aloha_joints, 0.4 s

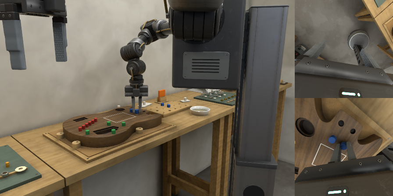R joints 88 48 -118 127 -67 -19 63, 371 -310 81, 1 0 -100, -97 -23 -1, 18. L joints 3 132 5 131 -65 36 140, 319 462 403, 0 0 -100, 0 -100 0, 110. Torso joints 836. Base. Camera 32 863 443, 23 -94 -24, -97 -23 -1
[0.047, 2.302, 0.095, 2.285, -1.128, 0.620, 2.448, 1.00, 1.536, 0.840, -2.053, 2.225, -1.169, -0.326, 1.095, 0.17, 0.836, 0.000, 0.000, 0.000]

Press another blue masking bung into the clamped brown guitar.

[0.034, 2.310, 0.105, 2.279, -1.124, 0.625, 2.452, 1.00, 1.497, 0.841, -2.057, 2.187, -1.139, -0.342, 1.052, 0.08, 0.835, 0.000, 0.000, 0.000]
